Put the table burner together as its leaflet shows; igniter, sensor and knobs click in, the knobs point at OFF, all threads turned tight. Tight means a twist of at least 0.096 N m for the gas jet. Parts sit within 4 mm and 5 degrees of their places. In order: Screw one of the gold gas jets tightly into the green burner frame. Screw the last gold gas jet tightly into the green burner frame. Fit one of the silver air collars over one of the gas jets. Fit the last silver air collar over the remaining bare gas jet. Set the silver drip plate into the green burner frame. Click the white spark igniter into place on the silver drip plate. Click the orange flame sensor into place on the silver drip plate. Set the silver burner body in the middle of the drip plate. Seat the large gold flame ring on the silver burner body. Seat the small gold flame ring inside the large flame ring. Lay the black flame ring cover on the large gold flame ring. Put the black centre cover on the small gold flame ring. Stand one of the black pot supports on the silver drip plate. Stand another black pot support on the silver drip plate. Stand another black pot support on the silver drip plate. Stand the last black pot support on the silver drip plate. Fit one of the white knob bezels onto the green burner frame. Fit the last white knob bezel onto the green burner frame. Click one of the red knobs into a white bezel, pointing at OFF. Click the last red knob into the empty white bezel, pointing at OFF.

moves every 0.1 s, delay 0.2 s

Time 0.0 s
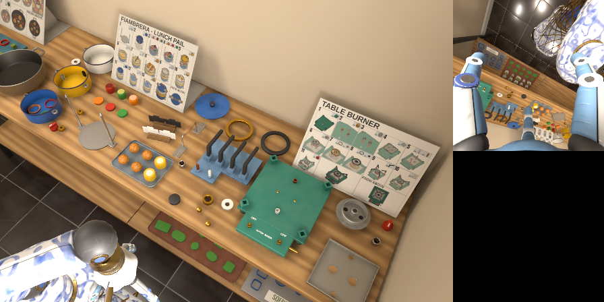C555 R446718308500600500414500550142t500418647i571541647m429541647e370667281

hold
B501497500
B505490500
B511481500
B516472500
B521462500
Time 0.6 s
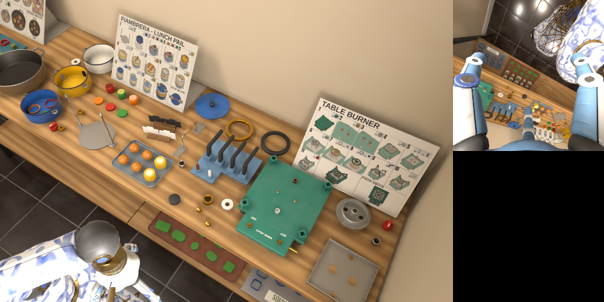C555 R448718308500600500414500550142t500418647i571541647m429541647e372667281

B525455499
B529448499
B531444500
B533440500
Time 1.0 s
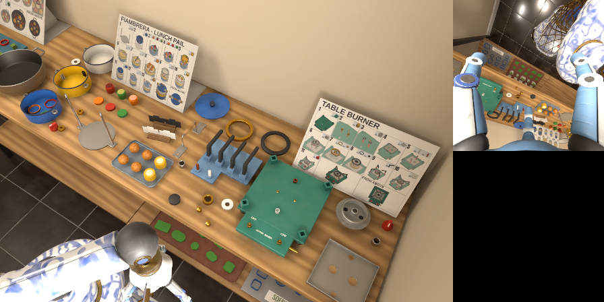C555 R468718308500600500414500551142t500418647i571541647m429541647e389667280

B534440499
B534439499
B532442500
B531444500
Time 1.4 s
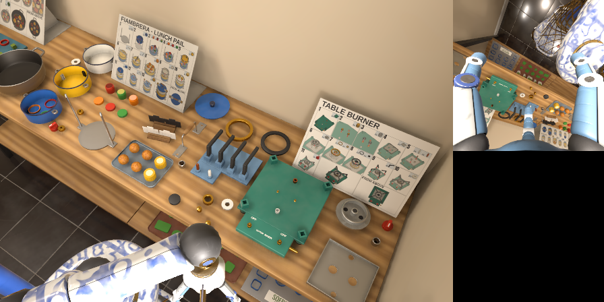C555 R496718307500600500414500551142t500418647i571541647m429541647e417667280

B528450500
B524457500
B519466500
B514475499
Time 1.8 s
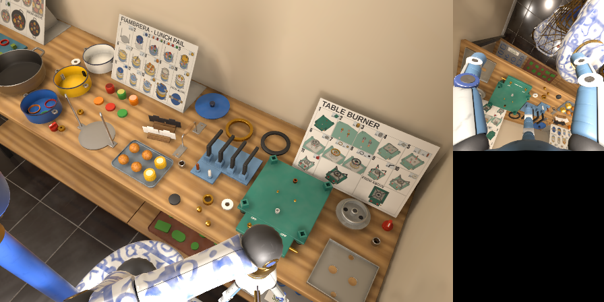C555 R522718307500600500414500551142t500418647i571541647m429541647e443667279

B508485500
B503492500
B500491500
B499483500
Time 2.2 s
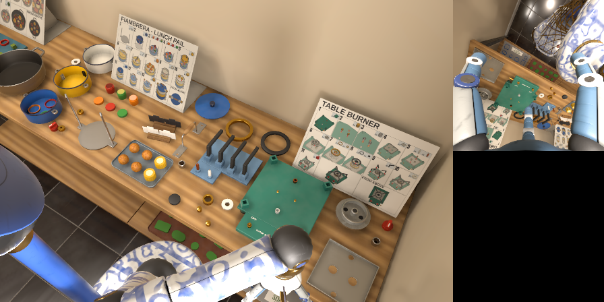C555 R532718306500600500414500551142t500418647i571541647m429541647e456667279

B499472500
B499463500
B499458501
B499456501
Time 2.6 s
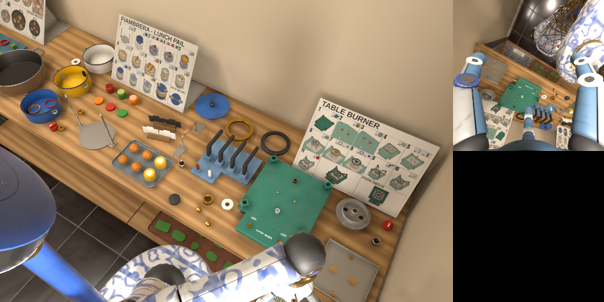C555 R539718302500600499414500551142t500418647i571541647m429541647e462667276

B498457500
B498461500
B499468500
B500478500
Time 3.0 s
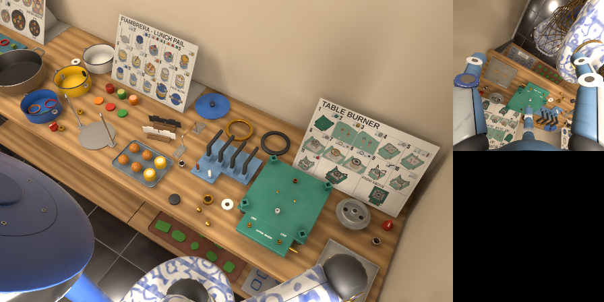C555 R554718292500600500414500551142t500418647i571541647m429541647e477667266

B500490500
hold
hold
hold
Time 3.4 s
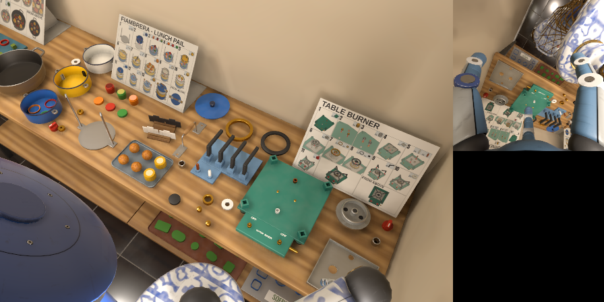C555 R561718288500600500414500551142t500418647i571541647m429541647e485667261

hold
hold
R500497507t500502500i498499500m502499500
R501495513t500505502i494496503m506496503
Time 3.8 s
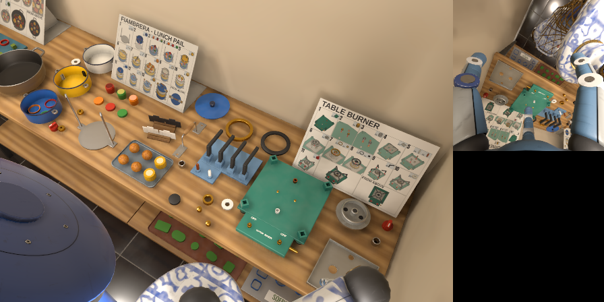C555 R561718288500600500414500551142t500418647i571541647m429541647e485667261

R502499519t500502500i499499500m501499500
R502505522t500504499i497498499m503498499
R501509523t500502499
R500510525t500503499i498499499m502499499
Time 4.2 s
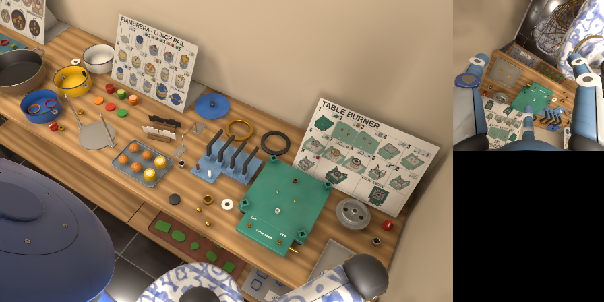C555 R561717294500600499414500551140t500422647i567539648m433539648e486666264

R500511526t500504500i496498500m504498500
R500512527500499500500i496498500m504498500
R499513529t500504500i496498500m504498500
R497513530t500503500i496498500m504498500
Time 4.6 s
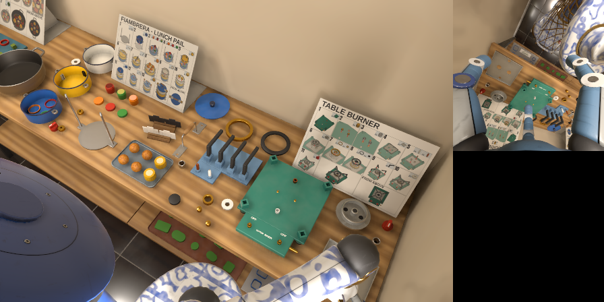C555 R561722305500600499414500551131t500426647i564537647m436537647e488664268

R495513531t500503500i496498500m504498500
R494514533t500505500i496498500m504498500
R493515534t500503500i496498500m504498500
R491514535t500505500i496498500m504498500
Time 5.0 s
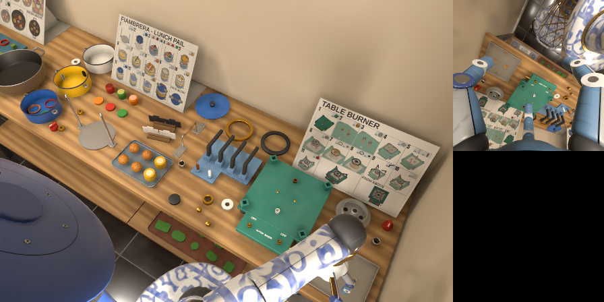C555 R560728317500600499413501550121t500431647i559534647m441534647e491662274

R488514535501499500500t500502500i496498500m504498500
R486515535t500505500i496497500m504497500
R484515536t500503500i496497500m504497500
R483515535t500505500i496497500m504497500
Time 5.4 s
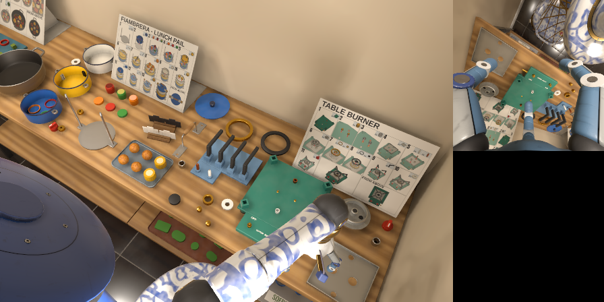C555 R556734332500600499413500549111t500435647i554532647m446532647e492660282

R480516535t500503500i496498500m504498500
R478516534t500505500i496498500m504498500
R476516533i496498500m504498500
R475516531t500505500i496498500m504498500
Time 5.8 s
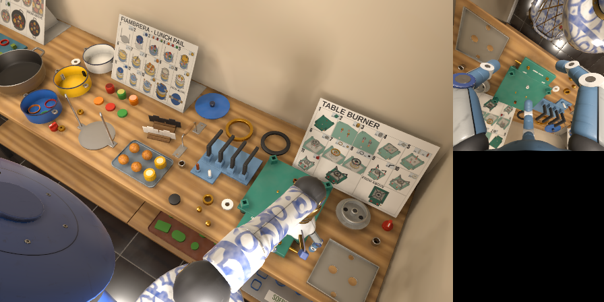C555 R548741347500600499413501549100t500440647i550529647m450529647e493659290

R474516530t500508500i496498500m504498500
R472517529501499500500t500505500i496497500m504498500
R471517527t500507500i496497500m504497500
R471517524t500503500i496497500m504497500
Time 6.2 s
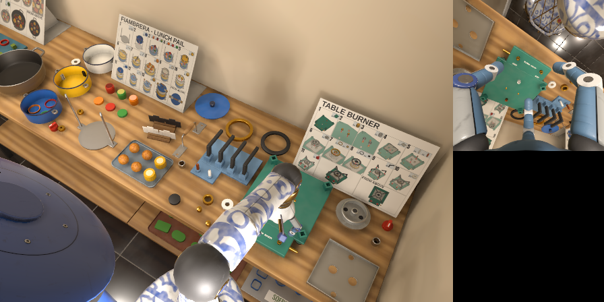C555 R538748360500600499413501549089t500448647i545526647m455526647e493658297

R471517522t500504500i496498500m504497500
R471517520t500505500i495498500m504498500
R471518518i495498500m505498500
R472518516t500505500i496498500m505498500
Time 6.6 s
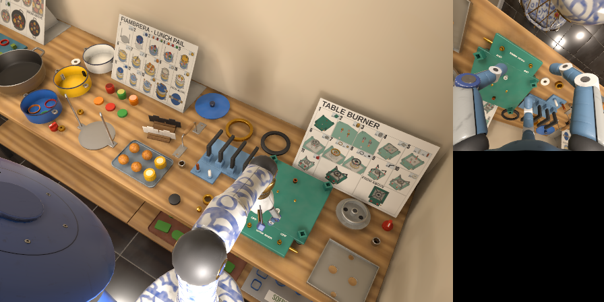C555 R526755370501600499413501549078t500453647i541523647m459523647e491658304

R472519515t500505500i496497500m504498500
R473518513t500505500i496497500m504497500
R473519511501499501500t500505500i496497500m504497500
R474519510t500505500i495498500m504497500
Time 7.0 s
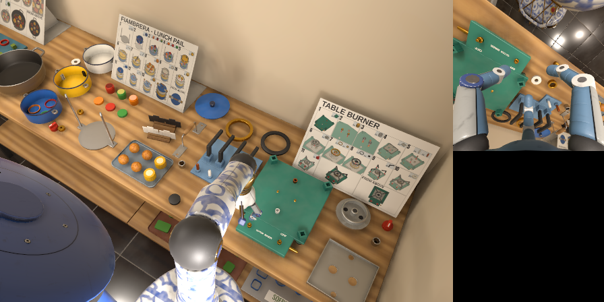C555 R514763377501600499413501549067t500459647i536521647m464521647e489658310

R475520508t500505500i495498500m505498500
R476520507t500505500i495498500m505498500
R477521506t500505500i496497500m505498500
R478522506t500505500i496497500m504497500
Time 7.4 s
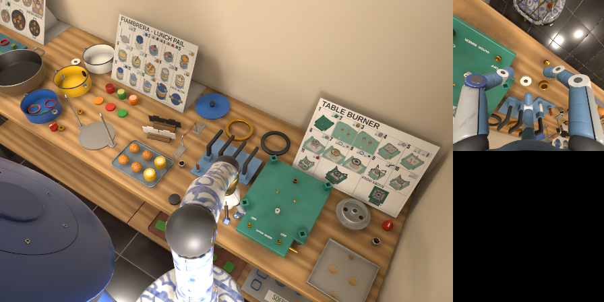C555 R503771381500600500412500548055t500465647i531518647m469518647e487659317

R480523505t500505500i496497500m504497500
R480524504t500505499i493496498m506496498e488506519
R481527504t500515494i482489492m518489492e487508521
R483529504t500503500i497498500m503498500e488510523
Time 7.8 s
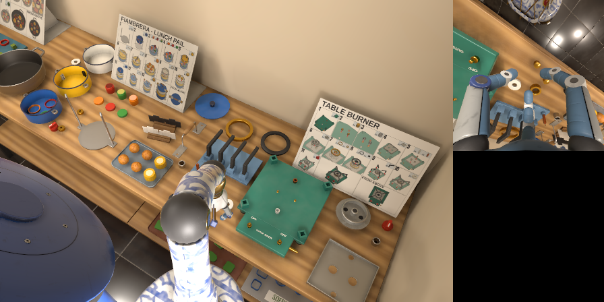C555 R495781383500600500412500548043t500471647i526515647m474515647e484661324

R490527502t500506499i493496498m507496498
R496522500t500495503i506504504m494504504
R499514500
R500507500
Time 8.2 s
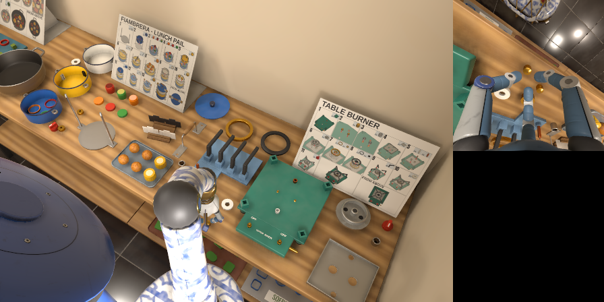C555 R489792384500600500412501548024t500479645i517509644m483510644e479665333

R500503500
hold
hold
hold
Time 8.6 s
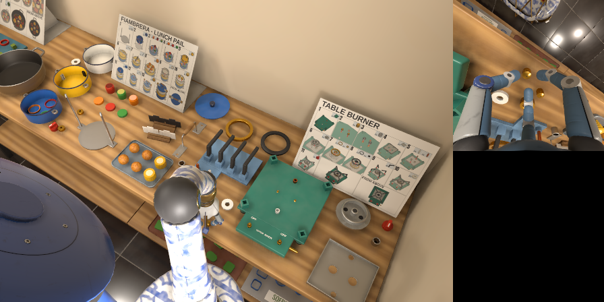C555 R489796384500600500412500548033t500476646i521512646m479512646e478667337

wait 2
R502505500500499500500
R504510499
R503513499
R501513500
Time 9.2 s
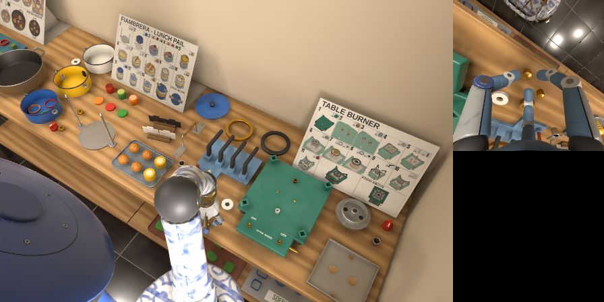C555 R489797384500600500412500547033t500475646i521512646m478512647e478667337

R500509500
R500503500500500501500
hold
Rt500502500i498499500m502499500
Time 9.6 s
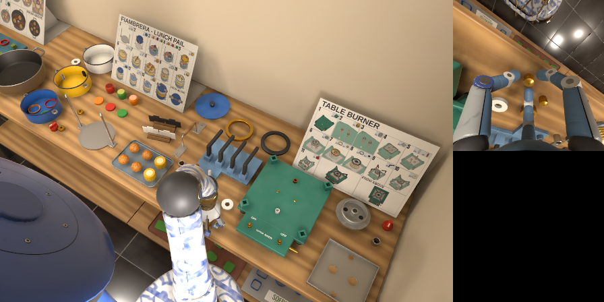C555 R490801384500600500412500547033t500475646i521512646m478512647e479669341

Rt500508500i493496500m507496500
Rt500512500i490494500m510494500
Rt500511500i490494500m510494500
Rt500505498i493496497m507496497
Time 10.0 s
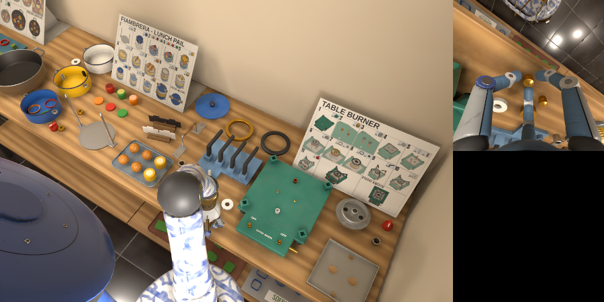C555 R490801384499600500412499547025t500480647i518510647m482511647e479669341

Rt500511493i485491490m516491490
R500499500t500516490i479488485m521488485
R501493500t500513493i483491489m517490489
R501487500
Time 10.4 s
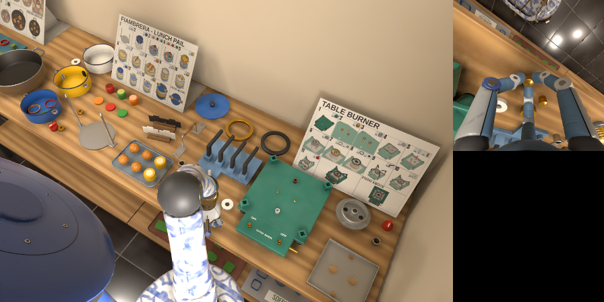C555 R490801384499600500412499547012t500486646i512506646m487507646e479669341

R500482500
R500482500
R500488500
hold
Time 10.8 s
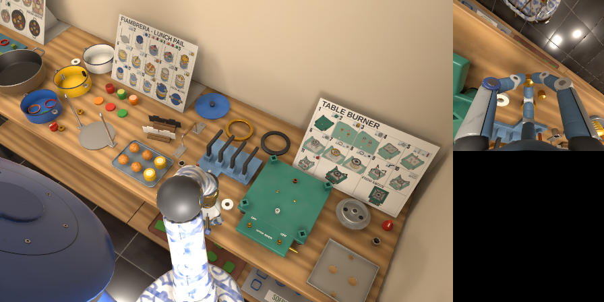C555 R490796384499600500412499547012t500486645i512506646m488507646e479667338

hold
hold
R507487502500498499500
R516475504500495499500
R533472508500490500500t500514493i482491489m517489489
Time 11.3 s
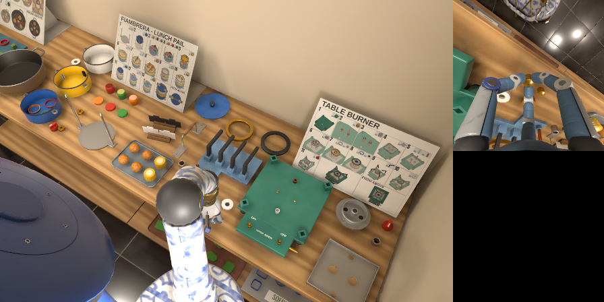C555 R490794384499600500412499547012t500486645i512506646m488507646e480666335

R548476512500485500500t500516492i479489487m520487487
R557481514499482500500t500518490i477488484m522486484
R560484514500481499500i476487483m523486483
R561488515500481499500t500518489e517507516
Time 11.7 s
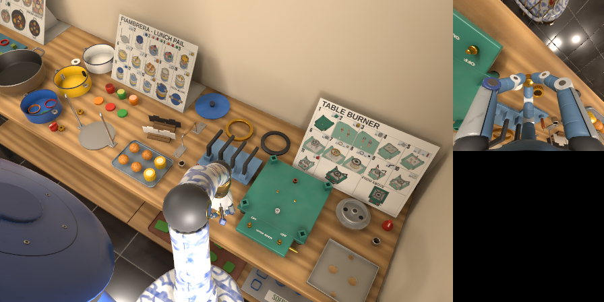C555 R502784387500600500406500535012t500487645i512506646m488507646e485664331

R561491514500481499500
R561494515500480499500
R562496515501480499500
R561499515501481499500
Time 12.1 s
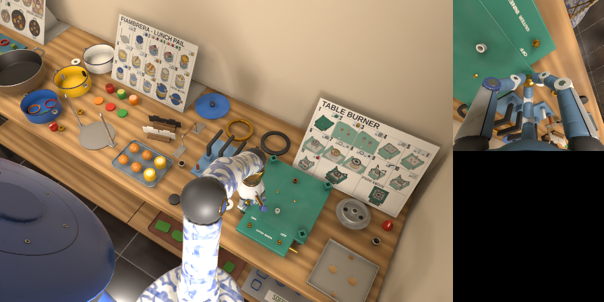C555 R527778393500600499400500508011t500487645i512506645m488507646e493667337

R561502514501481499500
R557509514501482499500
R551515513501484499500
R534520509500489499500
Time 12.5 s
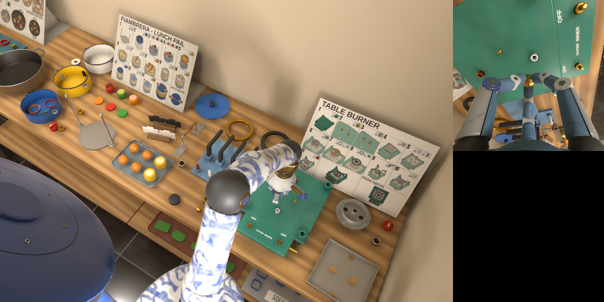C555 R553778399500600499402500480011t500487645i512507645m488507646e506674346

R516521504500494499500
R504515502501498499500
R501507501t500515492i479488486m521487486
R500503500t500512494i484491490m516489490
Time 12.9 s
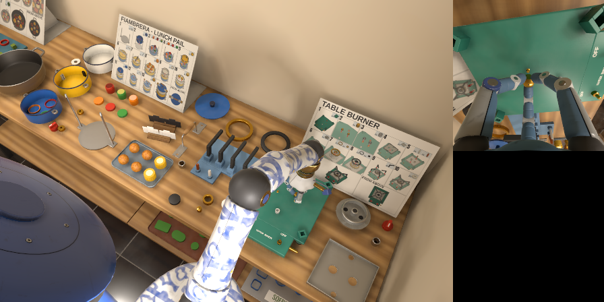C555 R568785402500600498407499463011t500487645i512507645m488507646e517683352

hold
hold
hold
hold
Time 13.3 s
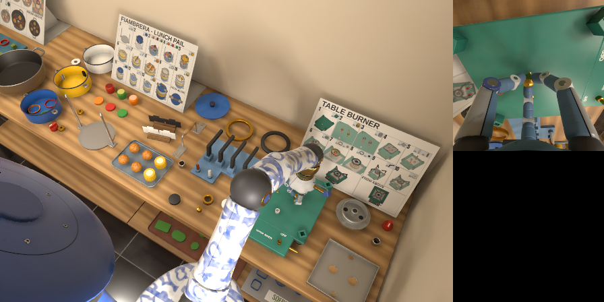C555 R569787402501600499407500463012t500486646i512506646m487507646e517684353

R499502500e498501502
R498504499500500501500e498502503
R498507499
R499508499
R499508500501500500500
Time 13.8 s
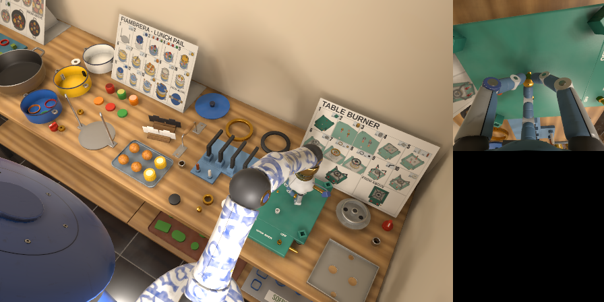C555 R568788402500600499407500463012t500486646i512506646m487507646e517684353

R500506500
R500504500
Rt500515492i482490489m519489488
Rt500517490i479489486m521488485
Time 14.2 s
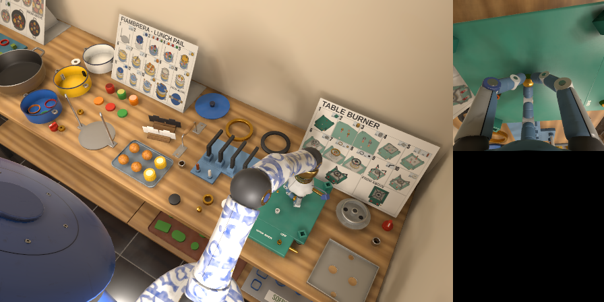C555 R568791402500600500407500463012t500486646i512506645m487506646e517685354

R499502501t500519489i477488484m524486483
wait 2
R499502501500504500500
R499502501500523500500
R499502501500543501500
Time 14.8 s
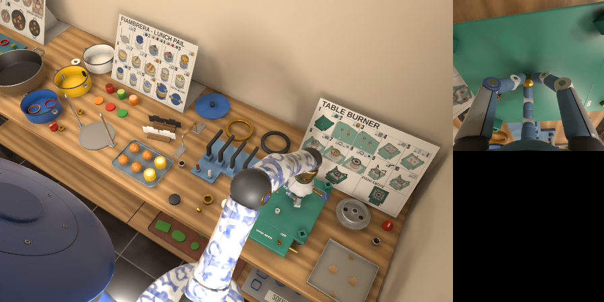C555 R568791402500600500407500464011t500486645i512506645m488506645e517685354

R499502501499554501500
R499502501499557501500e486506513
R499503501500558501500
R498503501500558501500
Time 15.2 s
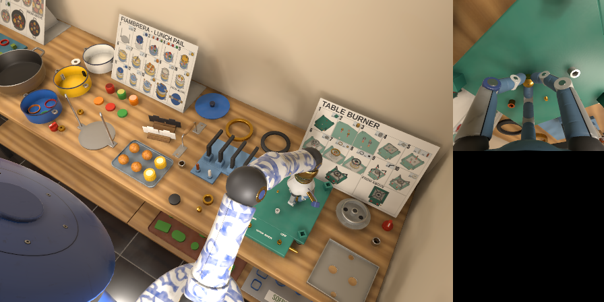C555 R568791402500600500403500523011t500487645i512506645m488507645e515686356

R498503501499558501500
R498503501499558501500e486509513
R498503501499558500500
R498503501499558500500
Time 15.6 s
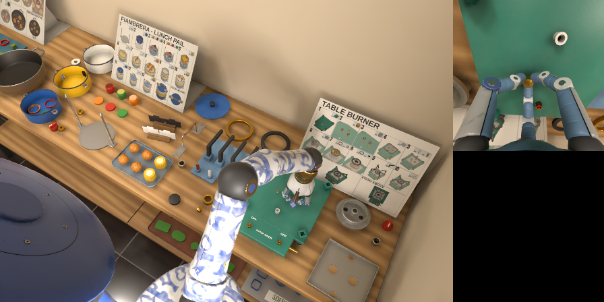C555 R568791402500600500451500587011t500486645i512506645m488506645e510688360

R498503501500558501500
R499503501500558501500e489511511
R498503501499558501500
R498503501499557501500
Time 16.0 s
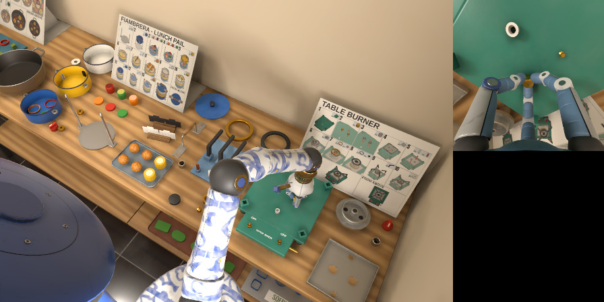C555 R568791402500600500531500595011t500487645i511506645m487506645e505691365

R498503501500557501500e489512511
R498504501499557501500
R498504501499557501500
R498504500499558501500e490514510
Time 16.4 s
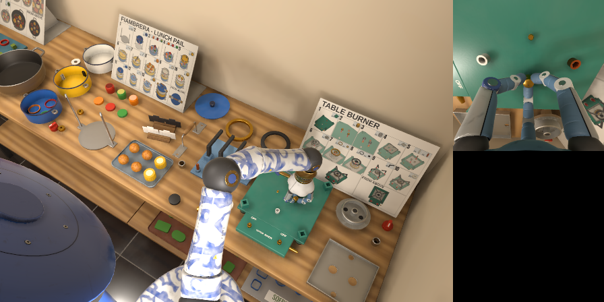C555 R568791402500600500591500542011t500487645i511506645m487507645e500695369

R498504500499558501500e489515510
R498504501499558501500e490515510
R498504500499557501500e491515509
R498504500499558501500m523484483
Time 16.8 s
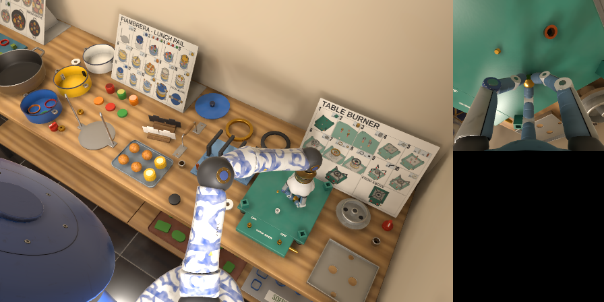C555 R569791402500600500593500462011t500487645i512506645m488508645e496701373

R497504500499558501500
R497504500499557501500
R497504500499558501500e493515507
R497504500499558501500e493517508
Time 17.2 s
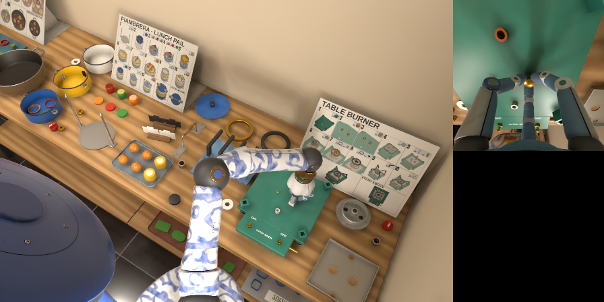C555 R569791402500600500536500407011t500487645i513506645m488507645e493706376

R497504501499558501500m521484484e494515507
R497505501499554501500e496513506
R497504501499534501500
R497504501500514501500i475490484
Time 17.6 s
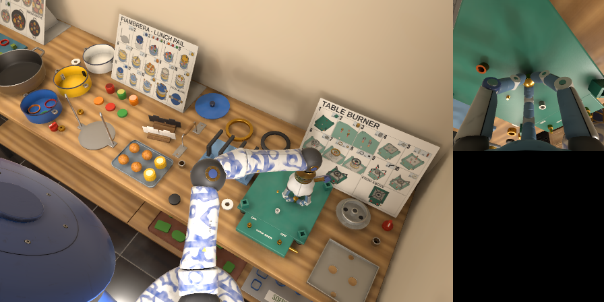C555 R569791402500600500456500410011t500487645i513505645m489507645e491711378

R497504501500503501500
hold
hold
Rt500514492i481492489m516488489
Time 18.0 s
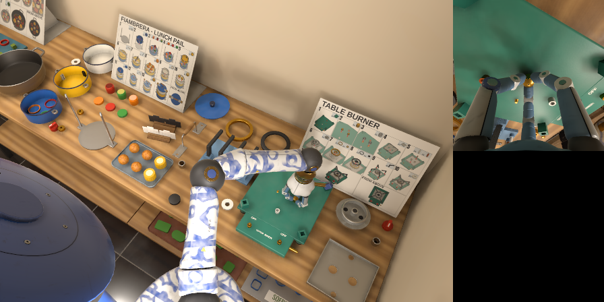C555 R569791402500600500438500422011t500486645i513505645m489507645e490713379

Rt500505498i493497497m506496497
Rt500499500i501500500m499500500
Rt500499500i501501500m499501500
Rt500499500i501501500m498501500
Rt500499500i500501500m498501500
R499501500t500495500i502503500m495503501
Rt500494500i503505500m494503501
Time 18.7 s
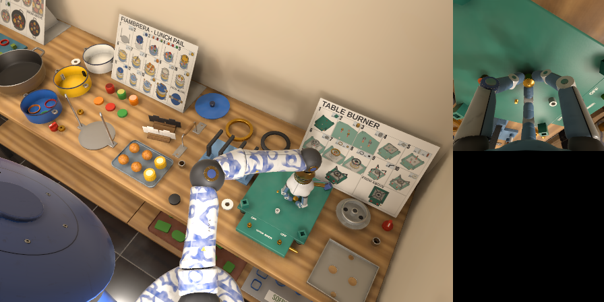C555 R568792402500600500438500422016t500484646i516506646m487507645e490713379

Rt500494500i503505500m495503501
Rt500497501
Ri501501501
R500499500
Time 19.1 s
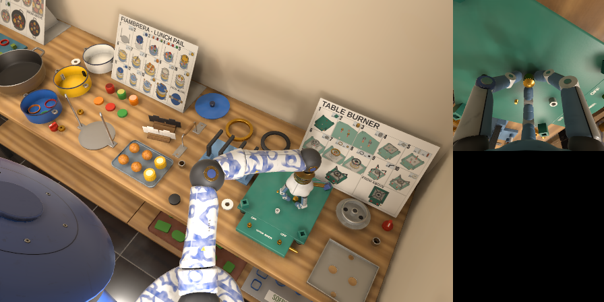C555 R568792402500600500438500422027t500478646i519510646m482510646e490713379

R500498500500496500500m499501500
R500498500500478500500
R500499500501458500500e503492496
R500500500501447500500
